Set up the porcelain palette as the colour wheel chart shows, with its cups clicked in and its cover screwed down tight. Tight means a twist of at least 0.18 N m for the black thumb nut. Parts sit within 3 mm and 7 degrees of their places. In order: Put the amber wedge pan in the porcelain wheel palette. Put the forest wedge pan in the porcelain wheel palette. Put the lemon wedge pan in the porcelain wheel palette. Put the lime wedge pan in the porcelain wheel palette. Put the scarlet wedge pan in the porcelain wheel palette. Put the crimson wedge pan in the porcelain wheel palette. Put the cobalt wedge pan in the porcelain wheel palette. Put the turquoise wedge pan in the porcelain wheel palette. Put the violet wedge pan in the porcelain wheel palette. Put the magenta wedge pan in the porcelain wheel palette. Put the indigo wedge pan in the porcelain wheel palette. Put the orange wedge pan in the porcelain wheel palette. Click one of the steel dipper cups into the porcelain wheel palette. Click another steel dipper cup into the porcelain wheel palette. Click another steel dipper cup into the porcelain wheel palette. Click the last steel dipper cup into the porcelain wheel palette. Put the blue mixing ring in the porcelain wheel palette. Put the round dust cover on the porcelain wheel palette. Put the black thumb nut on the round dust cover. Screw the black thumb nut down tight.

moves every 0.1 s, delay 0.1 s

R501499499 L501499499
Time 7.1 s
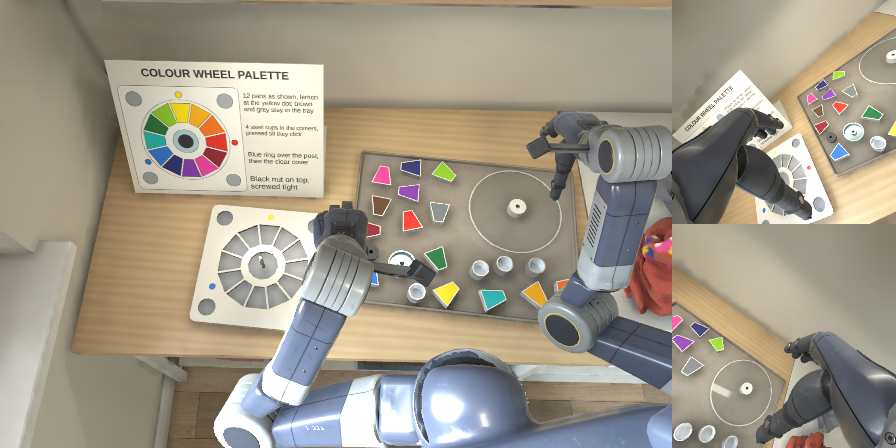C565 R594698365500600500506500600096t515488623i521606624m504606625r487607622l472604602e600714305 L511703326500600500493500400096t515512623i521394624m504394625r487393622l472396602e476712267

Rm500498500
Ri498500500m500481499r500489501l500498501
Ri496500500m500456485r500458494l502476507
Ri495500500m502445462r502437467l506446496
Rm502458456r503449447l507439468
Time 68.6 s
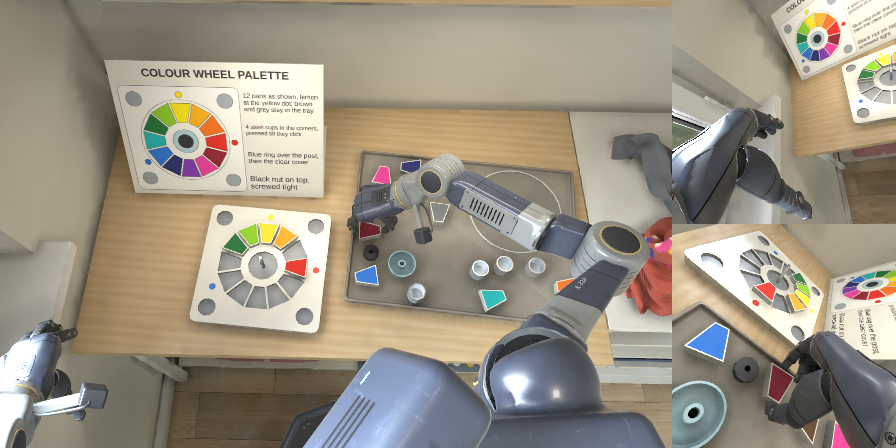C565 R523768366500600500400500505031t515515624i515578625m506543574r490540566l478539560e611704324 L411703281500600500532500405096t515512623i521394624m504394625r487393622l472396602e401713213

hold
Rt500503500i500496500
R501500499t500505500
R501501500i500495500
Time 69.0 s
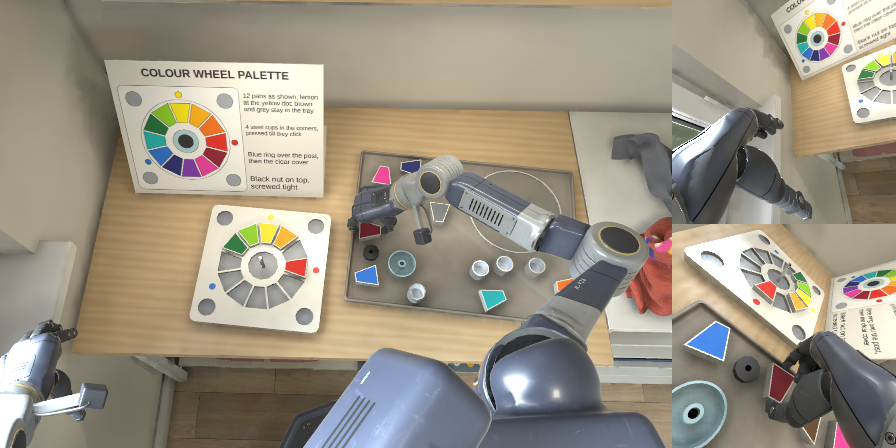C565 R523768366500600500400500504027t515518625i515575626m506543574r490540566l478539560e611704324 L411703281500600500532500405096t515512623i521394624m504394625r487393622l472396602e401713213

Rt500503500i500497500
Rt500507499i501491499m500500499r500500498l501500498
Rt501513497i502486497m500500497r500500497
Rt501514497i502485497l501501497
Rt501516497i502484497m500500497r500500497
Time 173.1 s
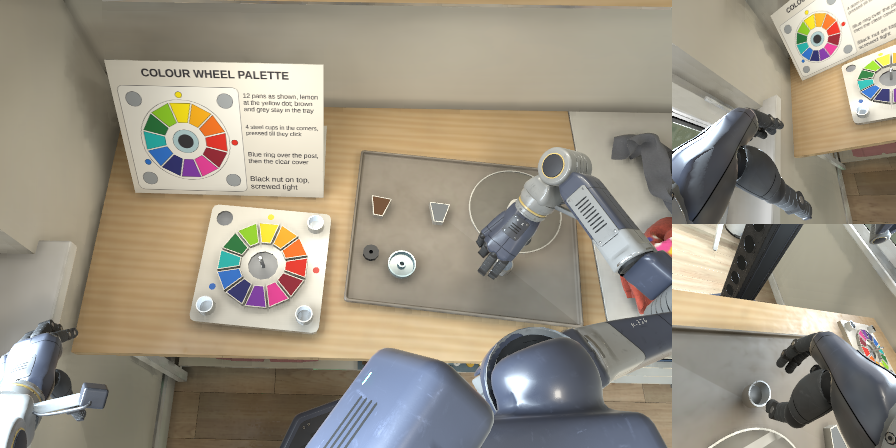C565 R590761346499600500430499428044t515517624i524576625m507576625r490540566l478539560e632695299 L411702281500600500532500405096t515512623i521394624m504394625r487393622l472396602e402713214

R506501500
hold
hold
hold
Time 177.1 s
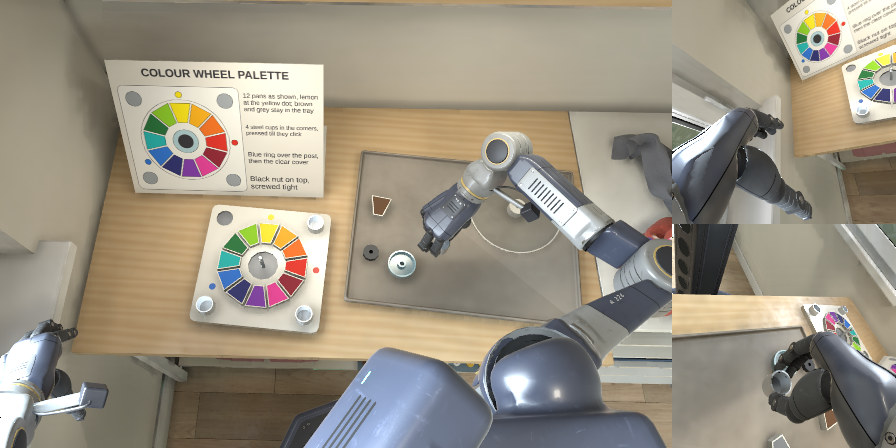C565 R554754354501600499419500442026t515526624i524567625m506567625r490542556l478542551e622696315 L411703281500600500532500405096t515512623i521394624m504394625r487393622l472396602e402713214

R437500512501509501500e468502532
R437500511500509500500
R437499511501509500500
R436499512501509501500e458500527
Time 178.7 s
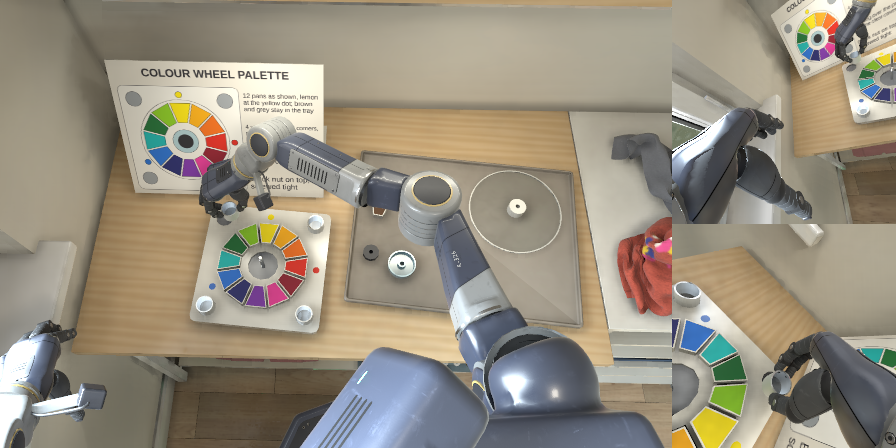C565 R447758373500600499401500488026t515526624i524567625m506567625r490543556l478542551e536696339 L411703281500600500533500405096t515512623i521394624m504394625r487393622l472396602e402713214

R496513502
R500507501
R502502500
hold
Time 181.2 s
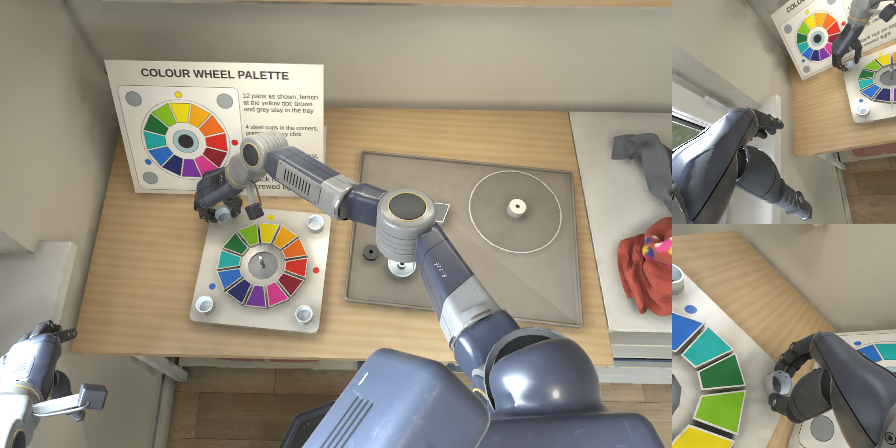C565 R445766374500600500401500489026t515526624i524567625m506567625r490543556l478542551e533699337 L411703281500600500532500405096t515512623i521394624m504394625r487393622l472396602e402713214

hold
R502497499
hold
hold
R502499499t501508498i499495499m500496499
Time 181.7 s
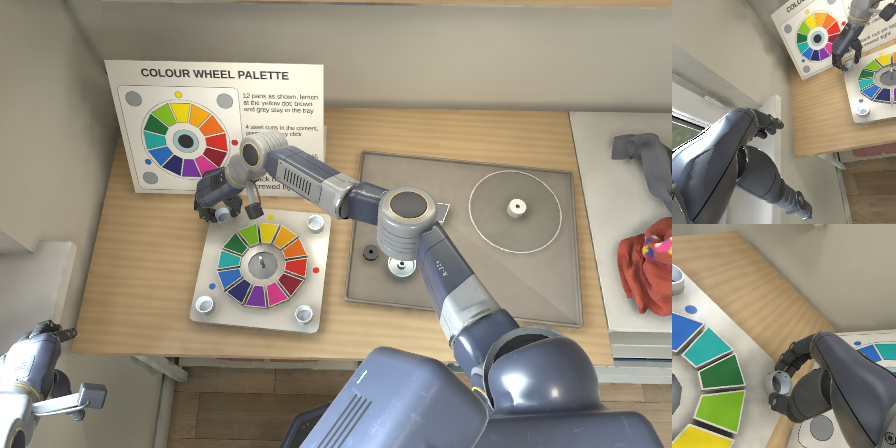C565 R445766374500600500401500489026t515526624i524567625m506568626r490543556l478542551e533699337 L411703281500600500533500405096t515512623i521394624m504394625r487393622l472396602e402713214

R502500499t499500500i500499500m500499500
Rt500498500i500501500m500501500
Rt500497500i500503500m500503500
Rt500497500i500504500m500504500
Rt500495500i500506500m500505500r500499502l500499501
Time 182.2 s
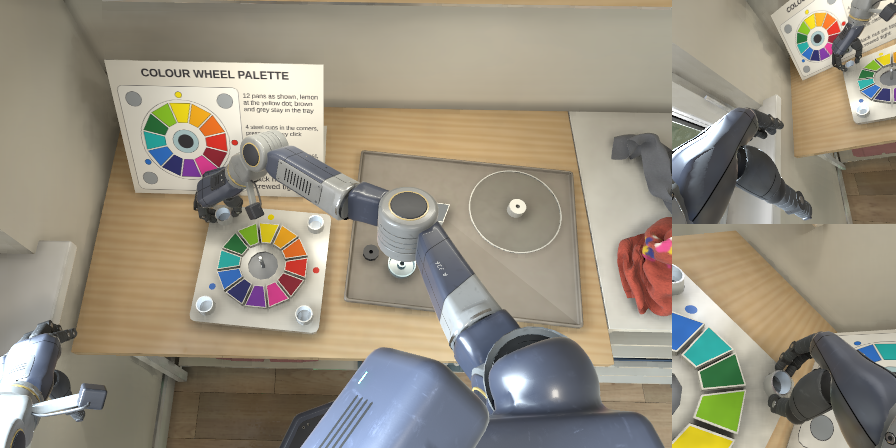C565 R445766374500600500401500489032t515524624i524570625m506570626r490543556l478542551e533699337 L411703281500600500533500405096t515512623i521394624m504394625r487393622l472396602e402713214

Ri500504500r500499504l500499503
R501499499r500498508l501498506
Rl501499504
R501498499r500500504
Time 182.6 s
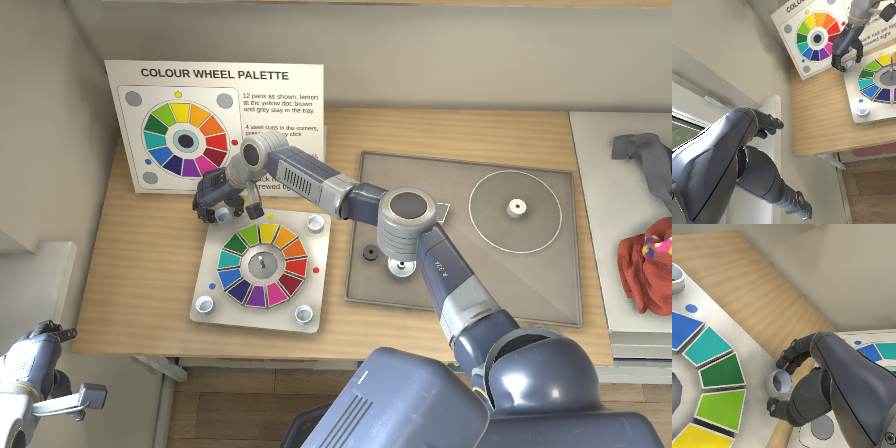C565 R445766374500600500401500489040t515519624i524574625m506575626r490540563l478540556e533699337 L411703281500600500532500405096t515512623i521394624m504394625r487393622l472396602e402713214

R501492499m501500499r500500502l500500502
R502486499r500500502
R502482499e504489505
R504482498t500496500i500504500m500504500l500500502e507488506
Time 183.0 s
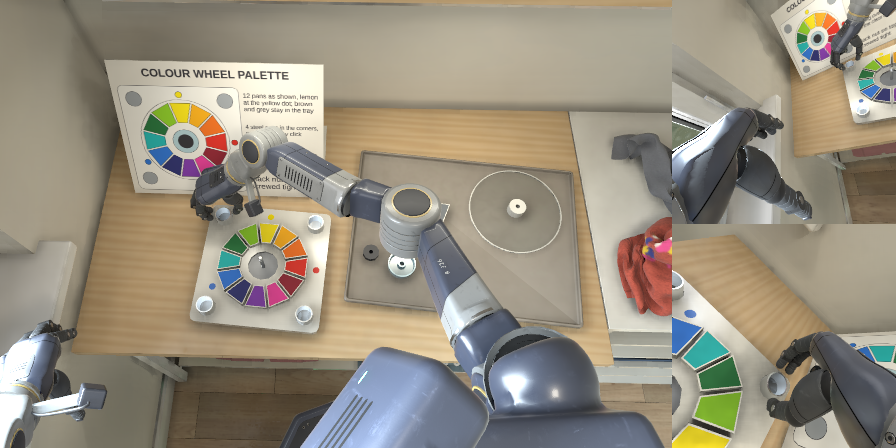C565 R445761374500600500401500489040t515519624i524574625m507575625r490540565l478540557e535697339 L411703281500600500532500405096t515512623i521394624m504394625r487393622l472396602e402713214

R512488496t500488500i500512500m500512500r500500501
R522495494t500487500i500513500m500513500
R535499491l501499501
R546499487
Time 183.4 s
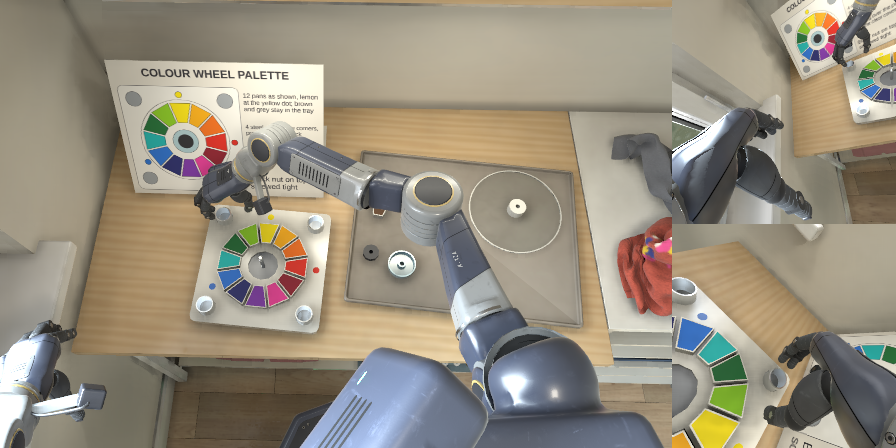C565 R454758372500600500401500489065t514507625i524587625m507587625r490540566l478540559e548695343 L411703281500600500532500405096t515512623i521394624m504394625r487393622l472396602e401713214

R556500483e562499507
R562499481e566497501
R565499481e566498494
R565500481e564500487
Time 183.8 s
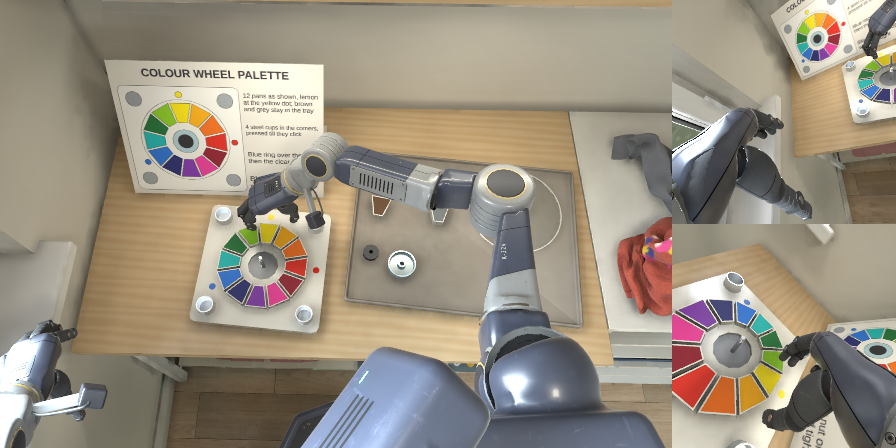C565 R479758364500600501401500490068t514506624i524588625m507588625r490540566l479539560e577695344 L411703281500600500532500405096t515512623i521394624m504394625r487393622l472396602e402713214

R564500482e560500482
R564500482e558500476
R564500482e556500470
R564500482e553502464
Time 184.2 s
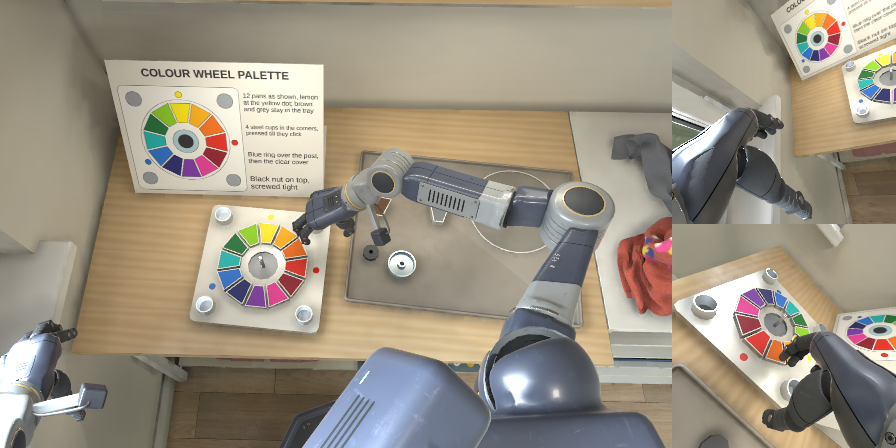C565 R507758357499600501401499490068t514506624i524588625m507588625r490540566l479539560e604695333 L411703281500600500532500405096t515512623i521394624m504394625r487393622l472396602e402713214

R563504482e548503460
R560509483e542503458
R551512486
R541512489
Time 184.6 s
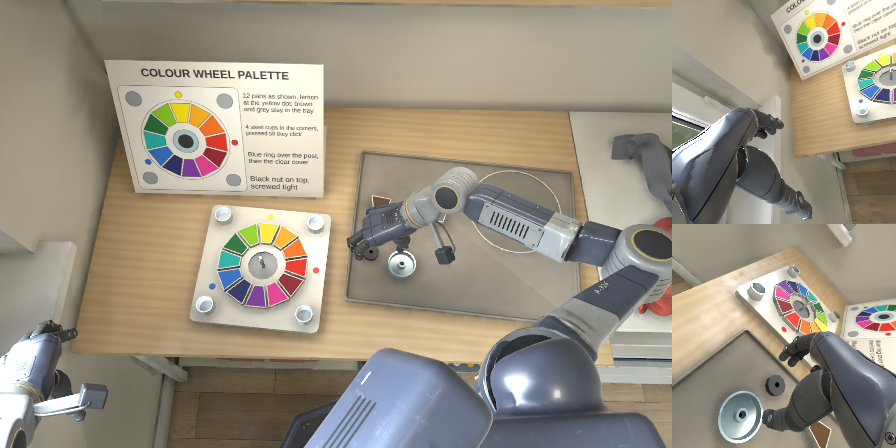C565 R532761349499600500401499490068t514506624i524588625m507588625r490540566l479539560e622696315 L411703281500600500532500405096t515512623i521394624m504394625r487393622l472396602e402713214

R527509492
R515506495
R507503498
hold
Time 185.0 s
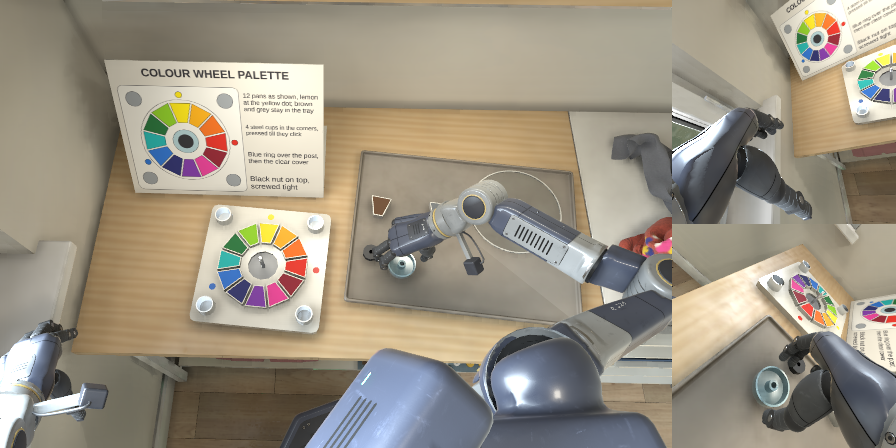C565 R540764347500600500401500489068t514506624i524588625m507588625r490540566l479539560e626698308 L411703281500600500533500405096t515512623i521394624m504394625r487393622l472396602e401713214

hold
hold
R501499500500501500500
hold
R500500499
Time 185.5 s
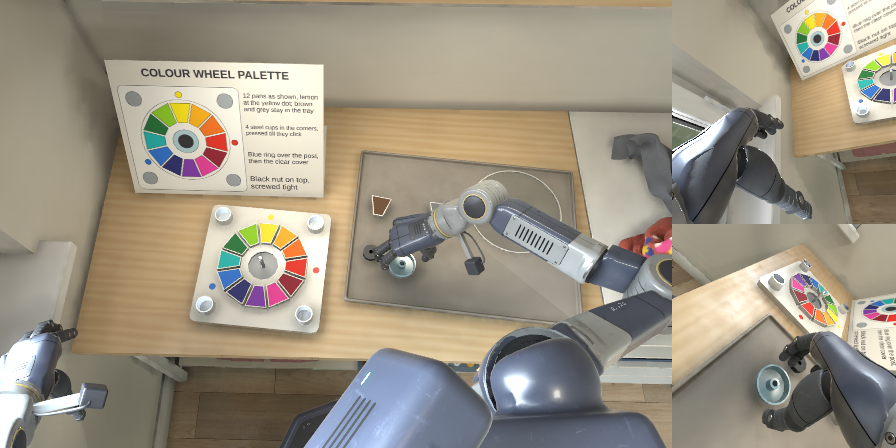C565 R540764347500600500400500490068t514506624i524588625m507588625r490540566l479539560e626698308 L411703281500600500532500405096t515512623i521394624m504394625r487393622l472396602e401713214

R499502499
R498506499
R499510499t501504500i500496500m500496500
R500510499t501505500i500495500m500490500
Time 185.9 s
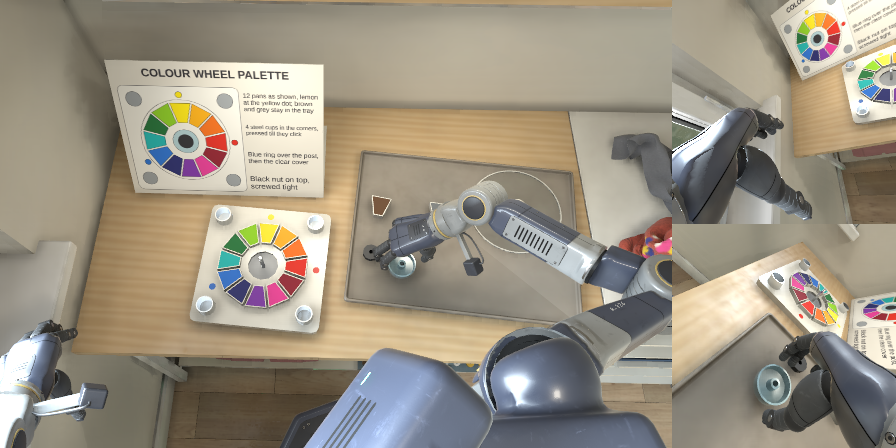C565 R540766347500600500400500490068t514506624i524588625m507588625r490540566l479539560e626699308 L411703281500600500532500405096t515512623i521394624m504394625r487393622l472396602e401713214

R500507499t500505500i500495500m500495500e499500502
Rt500505500i500495500m500495500e499498503
Rt500504500i500495500m500502500
Rt500504500
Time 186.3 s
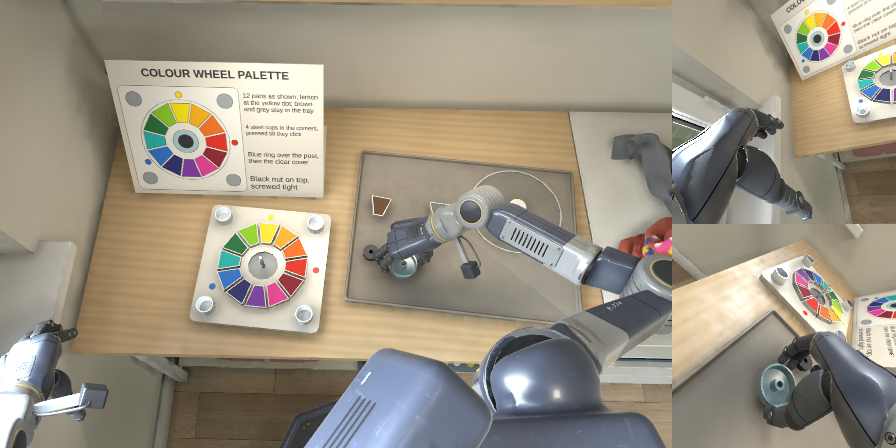C565 R540769347500600500400500490055t515511624i524581625m507581625r490540566l479539560e625700309 L411703281500600500532500405096t515512623i521394624m504394625r487393622l472396602e401713214

Rt500499500i500499500
Rt500504500i499498500m500496500r500500499
Rt501510499i499495499m500493499r500500497l500500498
Rt501515498i499493499m499492499
Rr500500497l501500497
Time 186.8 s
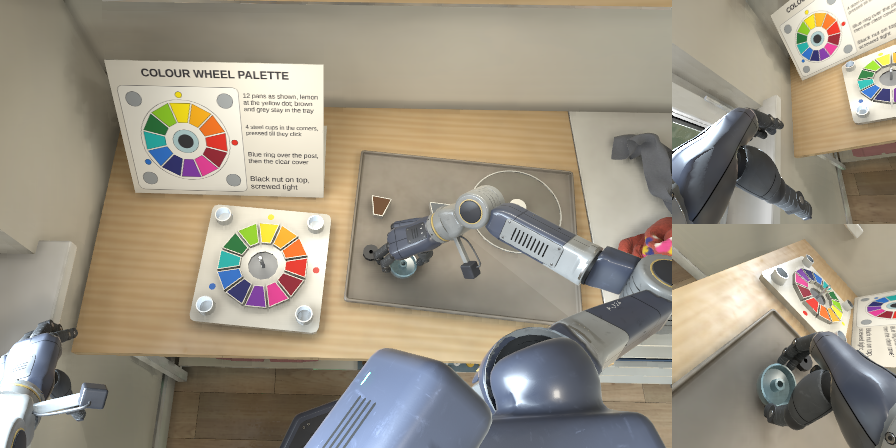C565 R540769347500600500400500490053t515513625i524580625m507580625r490540565l479539559e625700309 L411703281500600500532500405096t515512623i521394624m504394625r487393622l472396602e401713214

Rt501515498i499491499m500492499r500500497
Rl501501497
Rr500500497
Rt500514498l500500498
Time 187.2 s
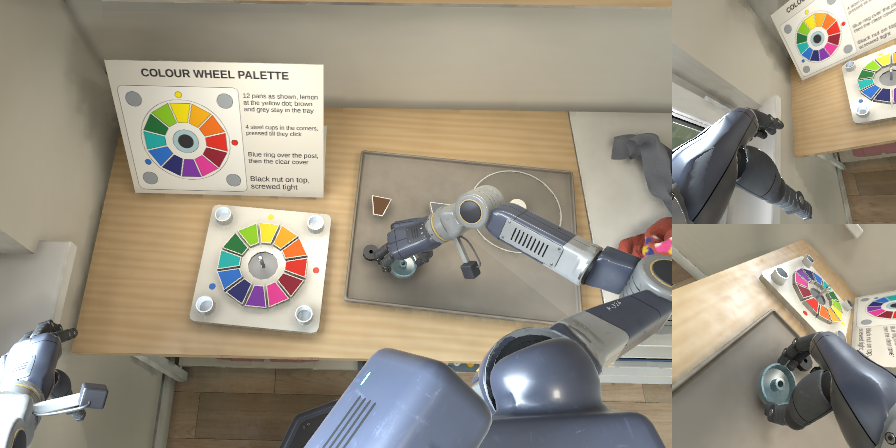C565 R539769347500600500400500490051t515514624i524579625m506580625r491540560l479540555e625700309 L411703281500600500532500405096t515512623i521394624m504394625r487393622l472396602e401713214

Rr499500497l500500498
hold
R500500500
Rt500515498r500501498l500501498
hold
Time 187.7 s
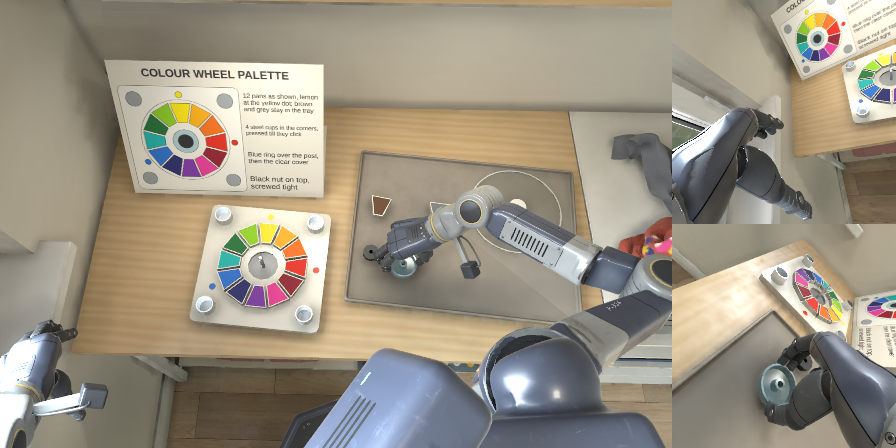C565 R539769347500600500400500490051t515513624i524579625m506579625r490540557l479540552e625700309 L411703281500600500532500405096t515512623i521394624m504394625r487393622l472396602e401713214

R500500499
hold
R500498499r500502499l500501499
R500490499
R499480499
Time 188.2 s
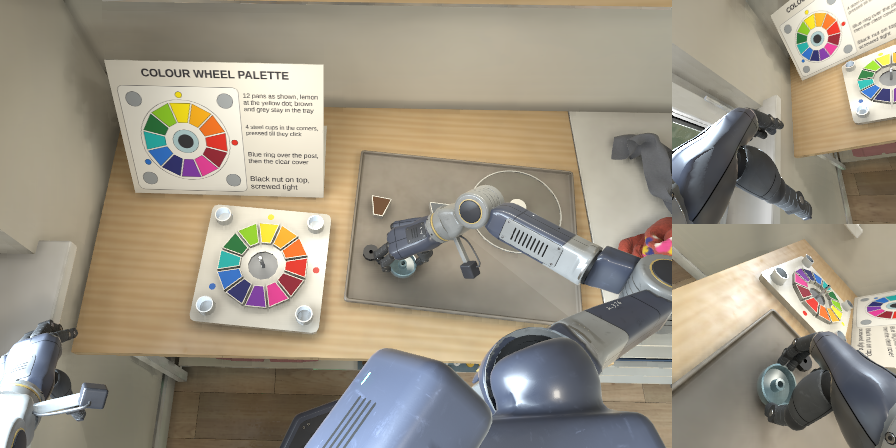C565 R539768347500600500400500490051t515513624i524579625m506579625r490542556l478541551e625700309 L411703281500600500532500405096t515512623i521394624m504394625r487393622l472396602e401713214

R495469500
R487463499e498479512
R475468499
R464479499
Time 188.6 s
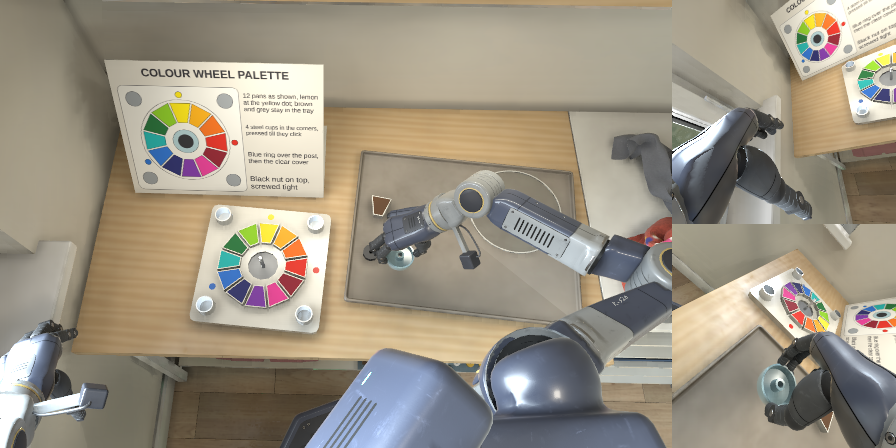C565 R535755347500600500400500490051t515513624i524579625m506579625r490543556l478542551e626694311 L411702281500600500533500405096t515512623i521394624m504394625r487393622l472396602e401713214

R452489499e472493536
R444496499e462495541
R439499499e453496542
R437500499e449498538
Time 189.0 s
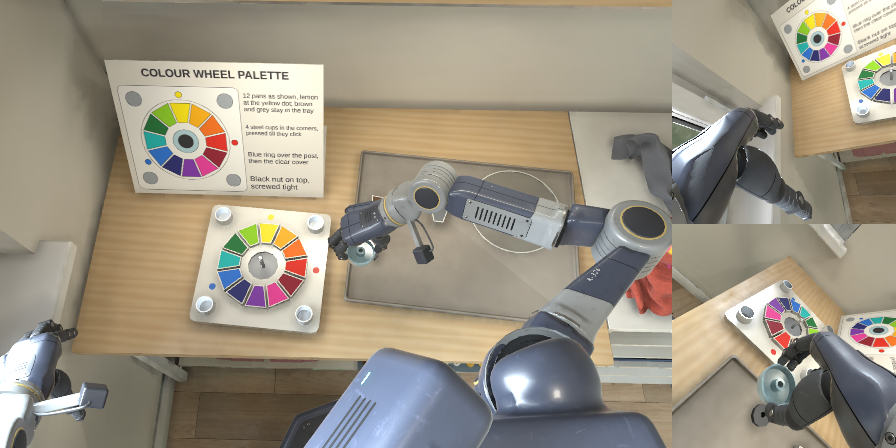C565 R510751347501600499401500490051t515513624i524579625m506579625r490543556l478542551e609689331 L411703281500600500532500405096t515512623i521394624m504394625r487393622l472396602e401713214

R436499499e446499533
R437500499e442498528
R441502499e444501521
R446504499e449504514
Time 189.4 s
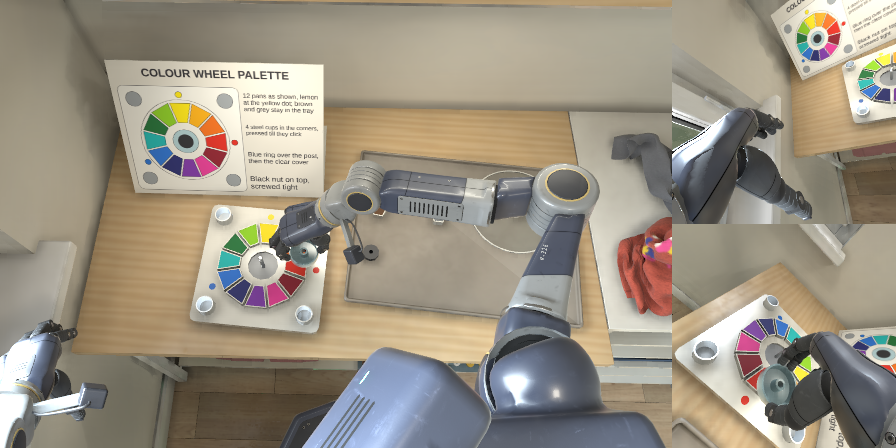C565 R486751347501600499401501490051t515513624i524579625m506579625r490543556l478542551e590688341 L411703281500600500532500405096t515512623i521394624m504394625r487393622l472396602e402713214

R457506499e458505508
R469506500e468504504
R482504500e480503502
R491502500
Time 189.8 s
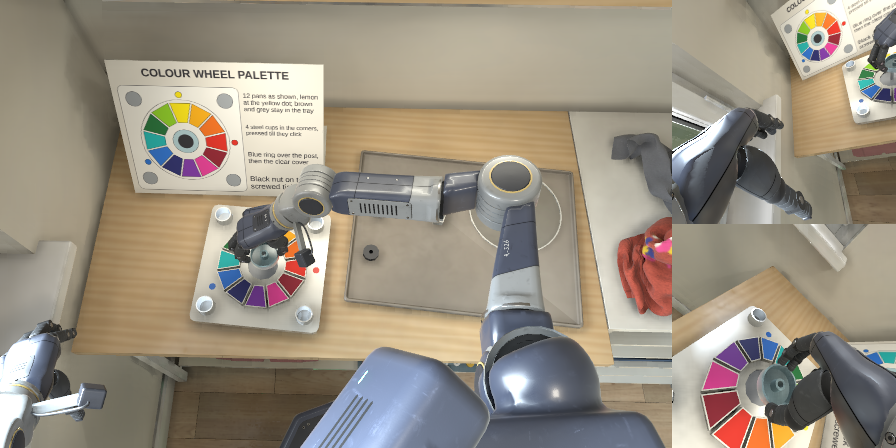C565 R467754347500600500400500490051t515513624i524579625m506579625r490543556l478542551e570690346 L411703281500600500533500405096t515512623i521394624m504394625r487393622l472396602e402713214

hold
hold
R502500499
hold
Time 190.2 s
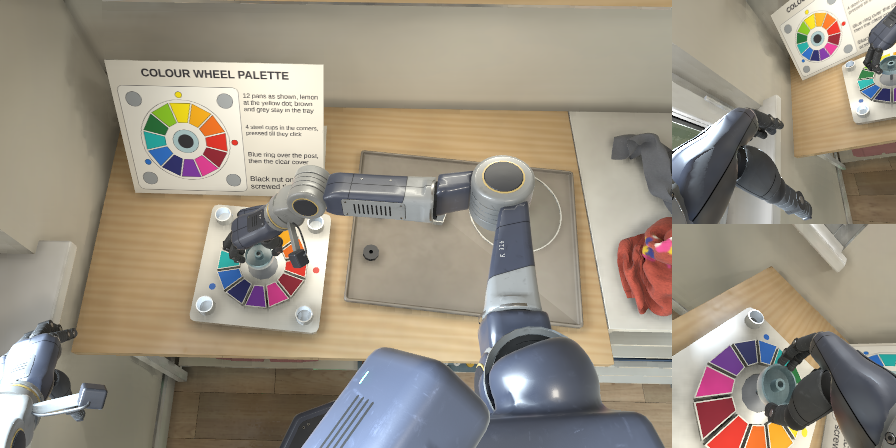C565 R467754347500600500400500490051t515513624i524579625m506579625r490543556l478542551e569690346 L411703281500600500532500405096t515512623i521394624m504394625r487393622l472396602e401713214

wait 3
R502499500
Ri500493499
hold
hold
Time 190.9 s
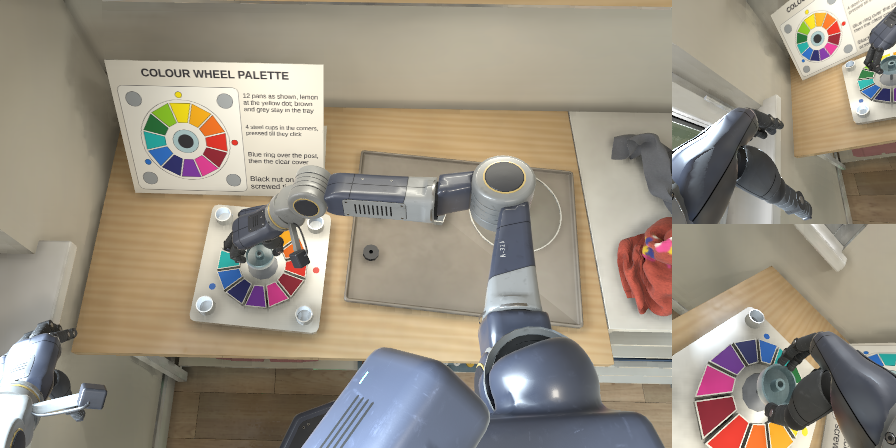C565 R467754347500600500400500490051t515513624i524579625m506579625r490543556l478542551e569690346 L411703281500600500532500405096t515512623i521394624m504394625r487393622l472396602e401713214

R501499498501500500500
R501500498502500501500
R501502498502500501500
R501505499
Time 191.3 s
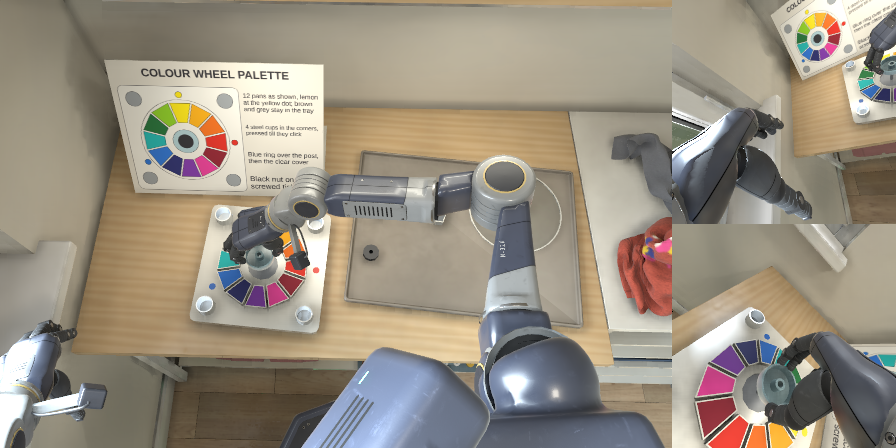C565 R467754347499600501400500490051t515513624i524579625m507579625r490543556l478542551e569690346 L411703281500600500532500405096t515512623i521394624m504394625r487393622l472396602e401713214

R501511499501500500500
R501516500
R501518500
R501519499e498510498
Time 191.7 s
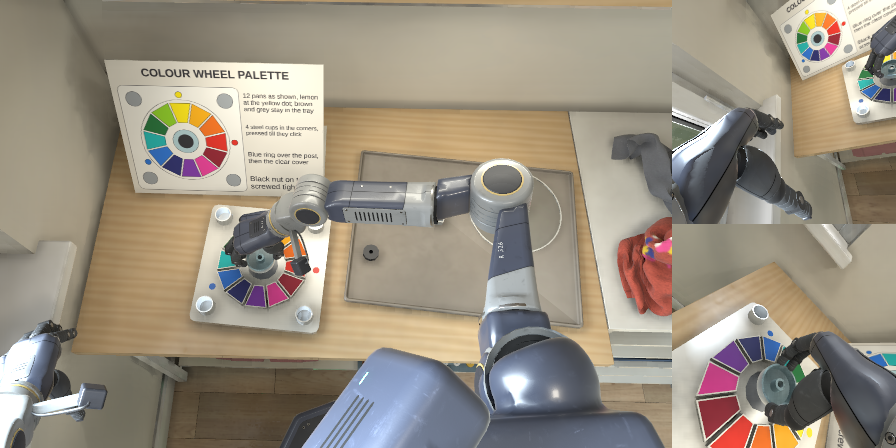C565 R467760347500600503400500490051t515513624i524579625m507579625r490543556l478542551e569694345 L411703281500600500532500405096t515512623i521394624m504394625r487393622l472396602e401713214

R502516499e499508498
R502512499e498505499
R501507500
R501504499
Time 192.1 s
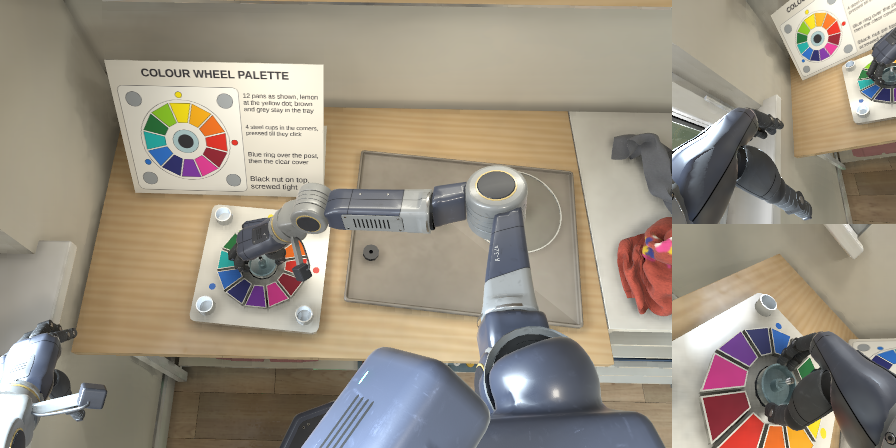C565 R467767347499600503400500490051t515513624i524579625m507579625r490543556l478542551e568696344 L411703281500600500532500405096t515512623i521394624m504394625r487393622l472396602e402713214

R501502499
hold
hold
Rt501511499i499495500m499494499
